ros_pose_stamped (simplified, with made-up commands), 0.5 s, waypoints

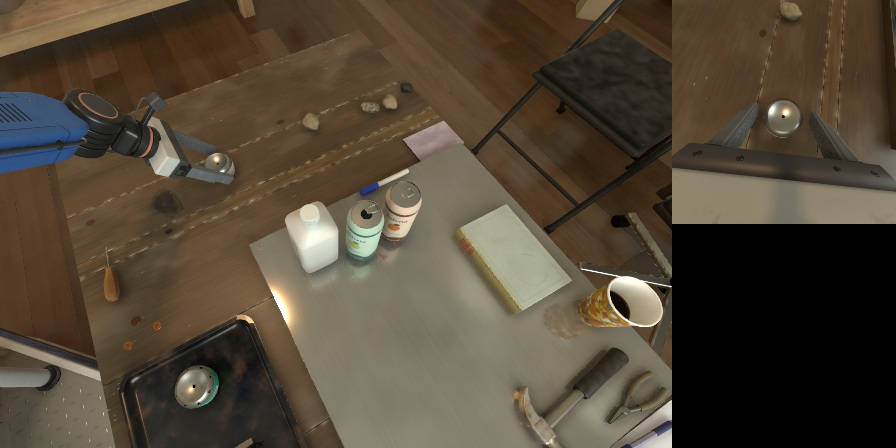R 296 789 12, 39 43 -81, 74 -67 1, 92. Camera 702 411 652, -12 42 -90, 96 28 0
pose: {position: {x: 0.2959, y: 0.7895, z: 0.0117}, orientation: {x: -0.870, y: -0.389, z: -0.280, w: 0.122}}
gripper: {position: 0.0919}

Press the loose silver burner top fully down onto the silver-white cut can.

pose: {position: {x: 0.2952, y: 0.7893, z: 0.0220}, orientation: {x: -0.870, y: -0.389, z: -0.279, w: 0.121}}
